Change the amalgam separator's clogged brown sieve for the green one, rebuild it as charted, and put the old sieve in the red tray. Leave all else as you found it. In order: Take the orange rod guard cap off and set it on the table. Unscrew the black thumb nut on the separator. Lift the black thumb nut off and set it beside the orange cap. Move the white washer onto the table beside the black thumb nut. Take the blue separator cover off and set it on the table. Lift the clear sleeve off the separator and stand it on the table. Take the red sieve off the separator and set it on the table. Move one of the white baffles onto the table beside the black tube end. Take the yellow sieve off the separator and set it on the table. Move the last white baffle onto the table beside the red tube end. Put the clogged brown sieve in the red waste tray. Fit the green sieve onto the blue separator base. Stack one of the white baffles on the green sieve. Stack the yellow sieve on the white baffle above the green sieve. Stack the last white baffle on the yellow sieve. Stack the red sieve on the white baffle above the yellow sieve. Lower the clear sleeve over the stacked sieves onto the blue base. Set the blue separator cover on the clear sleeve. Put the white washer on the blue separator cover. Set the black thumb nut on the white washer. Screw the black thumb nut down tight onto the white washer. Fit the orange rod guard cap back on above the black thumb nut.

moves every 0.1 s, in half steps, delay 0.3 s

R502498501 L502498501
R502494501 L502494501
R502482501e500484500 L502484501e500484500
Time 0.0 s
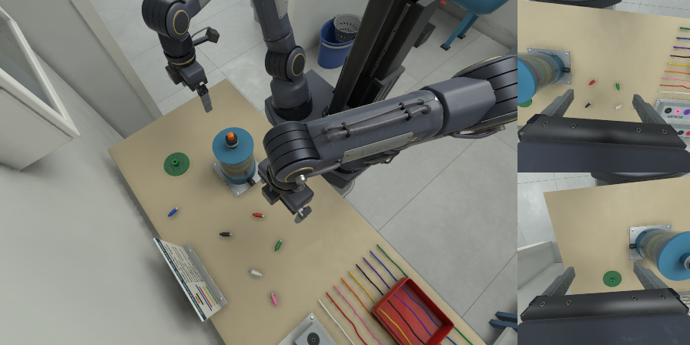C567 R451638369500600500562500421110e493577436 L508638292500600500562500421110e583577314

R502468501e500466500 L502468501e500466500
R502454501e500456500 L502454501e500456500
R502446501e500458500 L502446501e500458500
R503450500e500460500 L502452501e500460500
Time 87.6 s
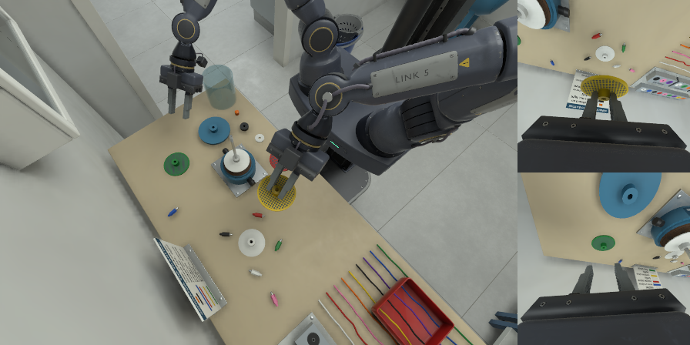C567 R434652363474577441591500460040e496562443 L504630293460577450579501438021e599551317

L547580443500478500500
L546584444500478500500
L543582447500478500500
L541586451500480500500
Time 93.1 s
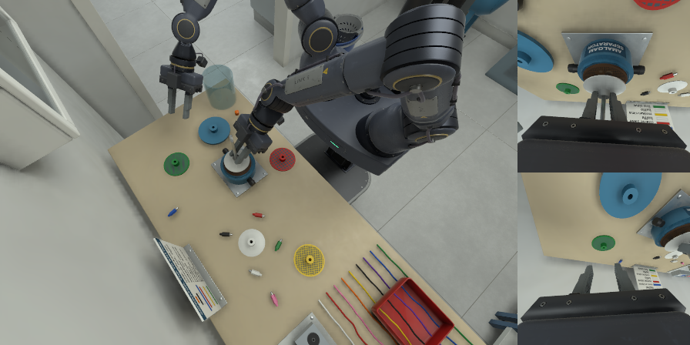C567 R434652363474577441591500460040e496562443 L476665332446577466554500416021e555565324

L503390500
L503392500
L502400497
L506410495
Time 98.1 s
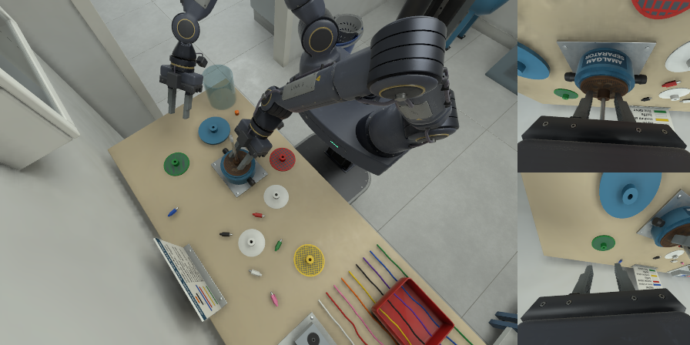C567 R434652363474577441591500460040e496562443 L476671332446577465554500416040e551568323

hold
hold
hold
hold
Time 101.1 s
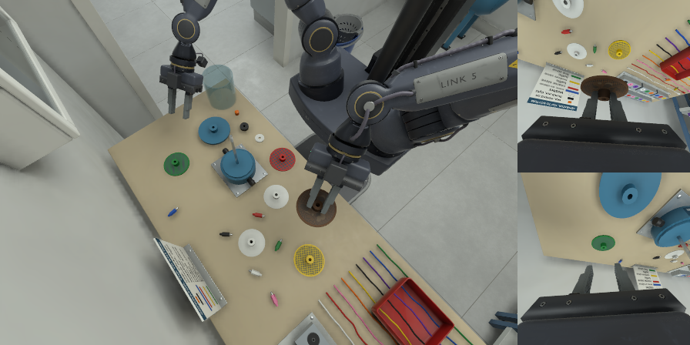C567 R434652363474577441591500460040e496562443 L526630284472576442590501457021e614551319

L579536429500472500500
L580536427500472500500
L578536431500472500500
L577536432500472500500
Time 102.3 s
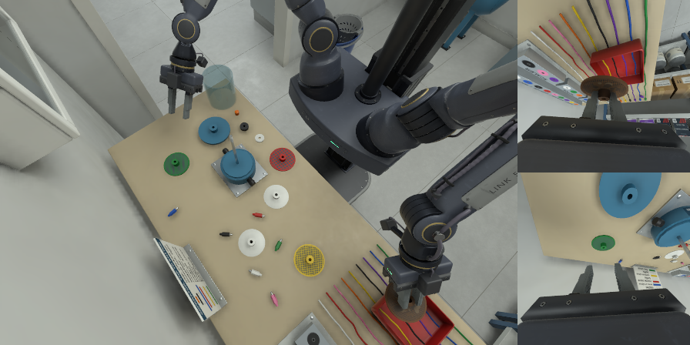C567 R434652363474577441591500460040e496562443 L579655235515577437597500523021e609554310

L514544491
L503534500
L500518503
hold
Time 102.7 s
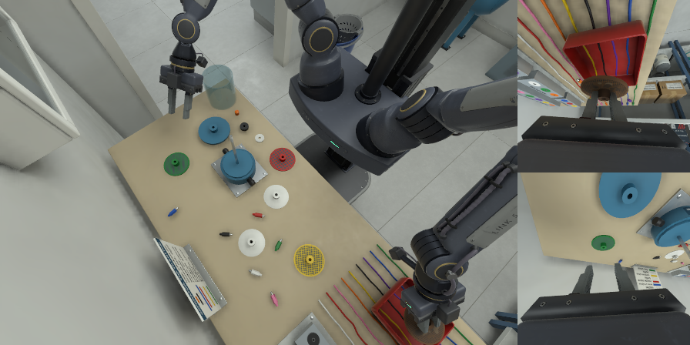C567 R434652363474577441591500460040e496562443 L591665225524577440593500537021e602558300

hold
hold
hold
hold
hold
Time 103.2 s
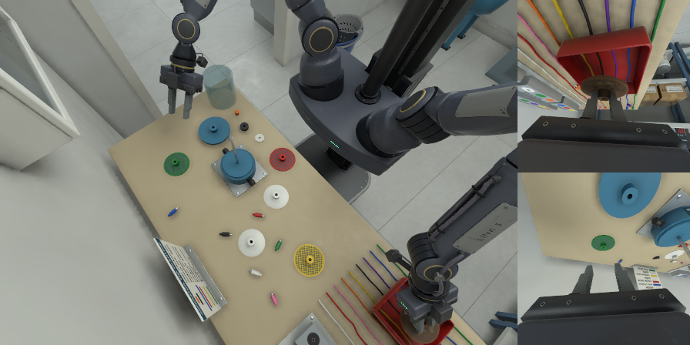C567 R434652363474577441591500460040e496562443 L591670224524577440593500537021e600560297

L500498503
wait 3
L502518504
L501536506
L502548504
L503550502
L503542502
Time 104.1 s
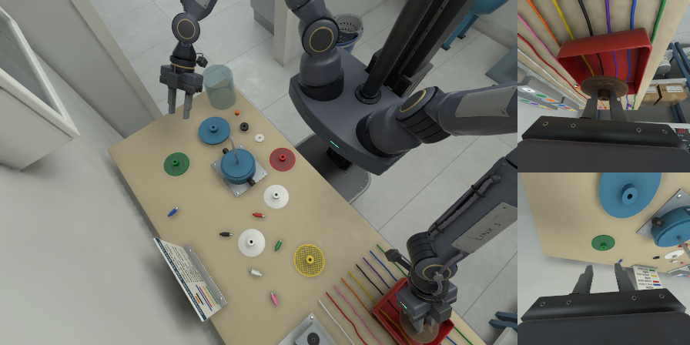C567 R434652363474577441591500460040e496562443 L591671225524577440593501537021e599561297

L500526503500500500519
hold
hold
L502498501
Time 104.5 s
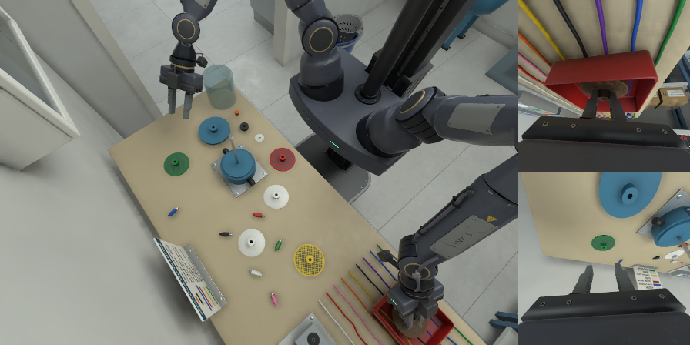C567 R434652363474577441591500460040e496562443 L591681225524577440593500537021e595566290

hold
hold
hold
hold
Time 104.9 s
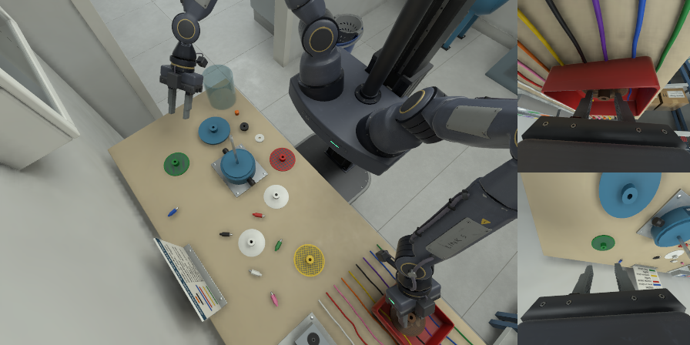C567 R434652363474577441591500460040e496562443 L591683225524577440593500538040e594567289

R495514489 L499476504
R490534473 L496450509
R483554458 L490426520500502500500
R478568449 L481418533500508500500
R477572446 L461436553500516500500
R479566450 L444464570500524500500
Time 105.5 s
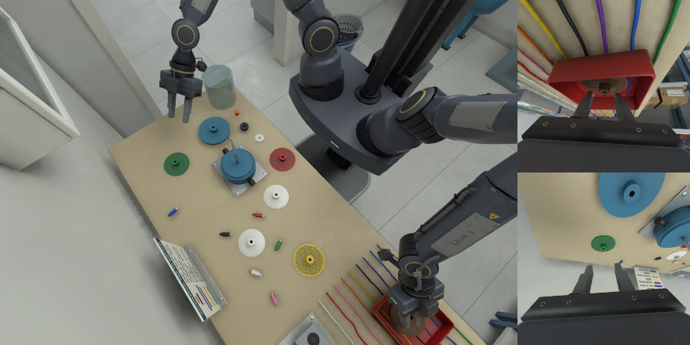C567 R433654361474577441591500459040e492564441 L591680226524577440593500537040e596564293

R485548462 L433486582500528500500
R492530477 L429496587500530500500
R495514489 L427500590500532500500
L427500590500532500500
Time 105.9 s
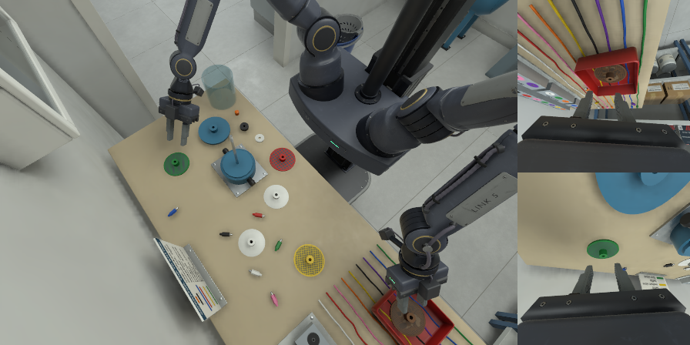C567 R427670349474577441592500460040e479574431 L582665237517577438596500526040e604556305

L427500590500532500500
L428502589500532500500
L428502589500532500500
L428500589502532501500
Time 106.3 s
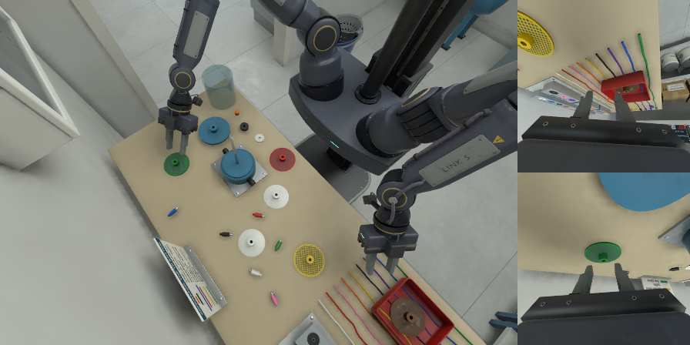C567 R426675345474577441591500460040e475578427 L566664256502576436600500503040e605554310

L427500590502532501500
L428500589500532500500
L428502591500534500500
L427500593502534501500
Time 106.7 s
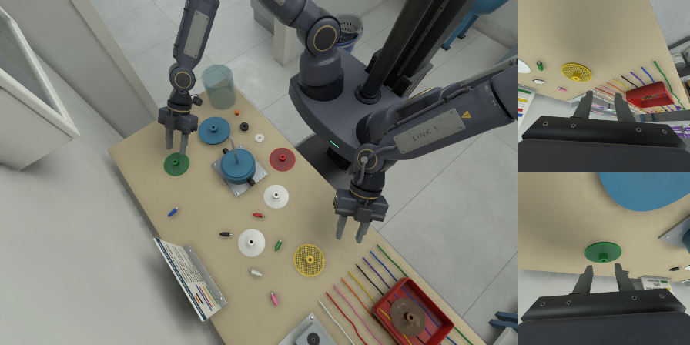C567 R426675345474577441591500460040e476577427 L550665275486576437598500479040e599553311

L428500591502532501500
L428500591500532500500
L429502587500530500500
L433506578502528501500
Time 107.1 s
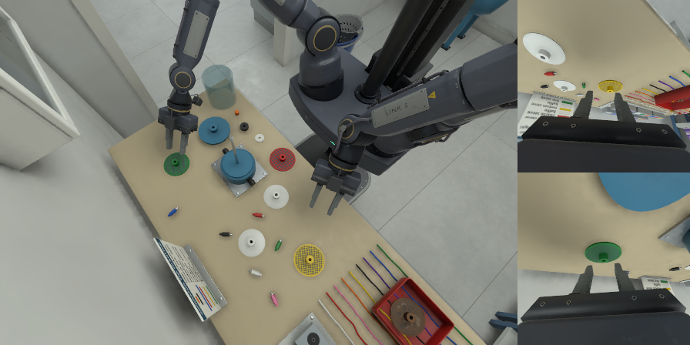C567 R426675346474577441591500460040e476577427 L534665295472576442590500456040e589554312

L446522550502522501500
L461536519500514500500
R503498500 L478538494
L486530485
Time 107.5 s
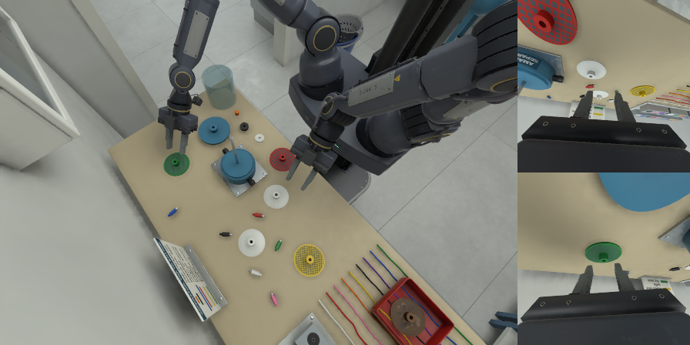C567 R426675346474577441591500460040e476577427 L519666314460576450578500437040e576556316

L495516489
hold
hold
hold
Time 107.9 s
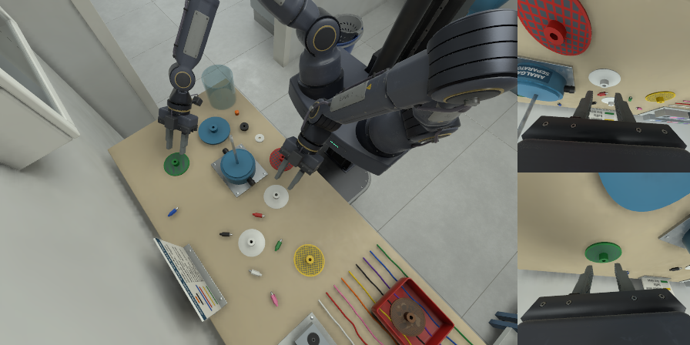C567 R426675346474577441591500460040e476577427 L512673315457577452574500433040e566561314

hold
hold
L504498498
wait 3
R499508492
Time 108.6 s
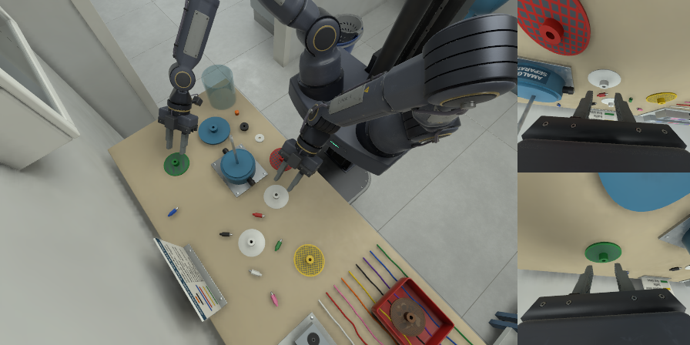C567 R426675346474577441591500460040e476577428 L512674314457577452574500433040e565561314

R495518484
R490530476
R491536471
R493534472
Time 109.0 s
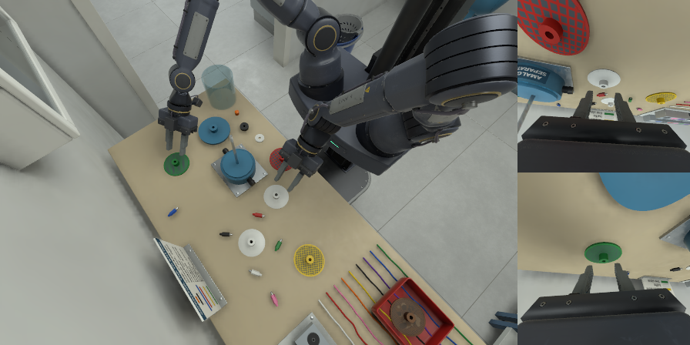C567 R425676344474577441591500460040e475578427 L512674314457577452574500433040e566561314

R494522481
R499510492
hold
hold
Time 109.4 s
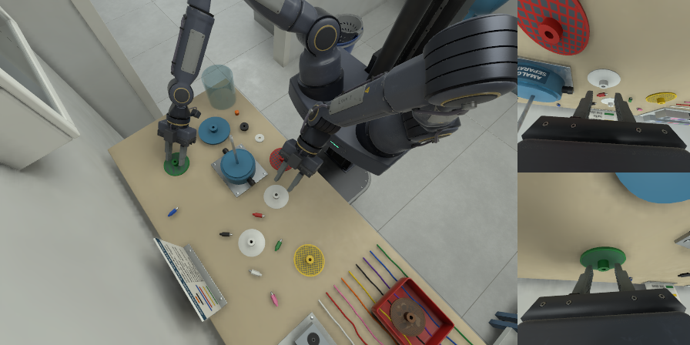C567 R423683339474577441592500460040e471584421 L512674314457577452574500433040e566561314

R502498501500500500460
hold
hold
R503498500
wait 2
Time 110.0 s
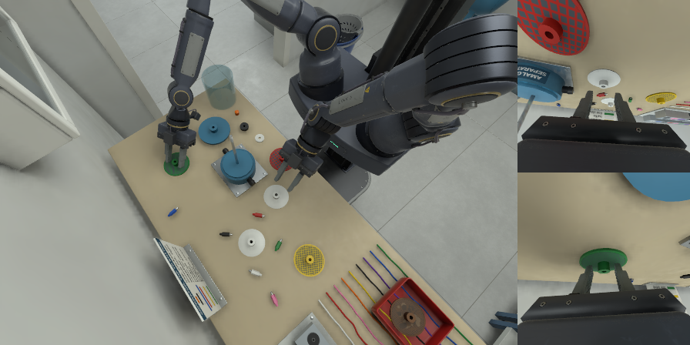C567 R423684338474577441591500460040e470585420 L512674314457577452574500433040e566561314

hold
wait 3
R503476500
R503448500
R502418501
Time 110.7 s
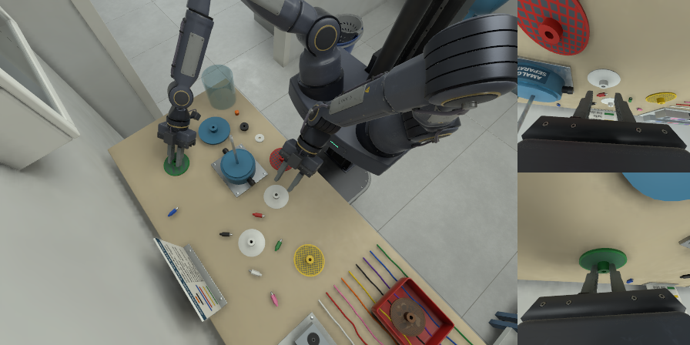C567 R423684338474577441591500460020e470585420 L512674314457577452574500433040e566561314

R502398501
R503388500
R506388499500498500500
R514390498500492500500
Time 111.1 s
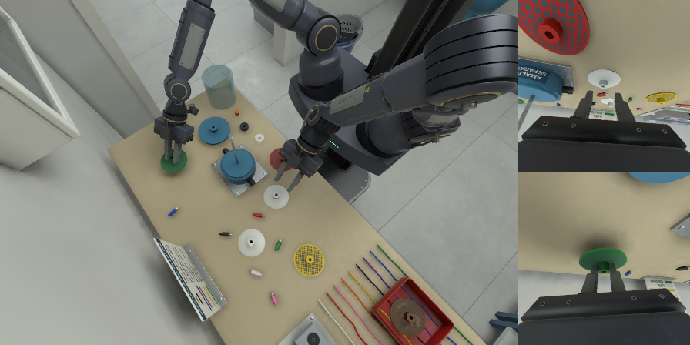C567 R423675338474577441591500460020e474579421 L512674314457577452574500433040e566561314

R528394496500484500500
R549408494500472500500
R562424493500466500500
R566434494500462500500
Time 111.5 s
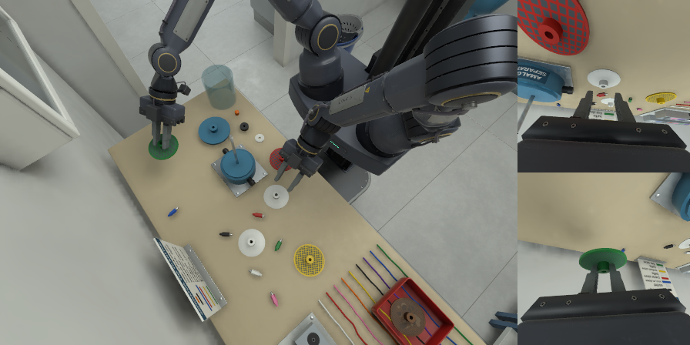C567 R424651338475577441592500462020e485568424 L512674314457577452574500433040e565561314

R572442493500460500500
R577452492498462499500
R583462491500462500500
R589472490500462500500
